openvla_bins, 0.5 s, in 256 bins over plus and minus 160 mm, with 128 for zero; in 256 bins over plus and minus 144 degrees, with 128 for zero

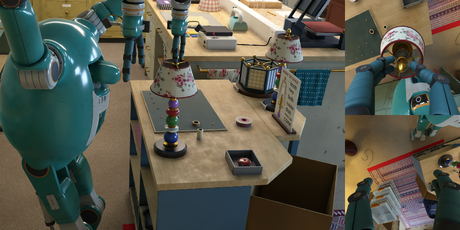R -111 -131 1221, -5 91 42, 13 -41 90, 126, tips 0 -75 146, 12 74 147, -12 74 147. L 16 -213 1640, -6 90 43, -20 41 -89, 32, tips 0 25 146, 12 -24 146, -12 -26 146. Base. Camera 1651, 6 -91 -42

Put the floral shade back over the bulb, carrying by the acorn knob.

128 128 128 128 128 128 255 128 128 128 128 128 128 128 128 128 129 116 122 128 128 128 121 128 138 128 128 119 128 128 118 128 128 128 128
